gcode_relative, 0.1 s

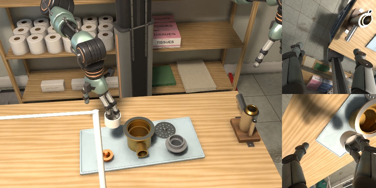R 410 -436 145, 0 -1 -100, 93 36 0, 108, tips 0 -63 146, 12 76 145, -12 48 147. L 591 193 241, 0 0 -100, 0 -100 0, 126, tips 0 75 145, 12 -74 147, -12 -74 147. Camera 1123 -680 861, -65 38 -66, 51 86 -1

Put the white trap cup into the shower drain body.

T1 G91 G1 X8.2 Y17.4 Z0.2 A-0.1 B0.1 C-3.9 S109.0
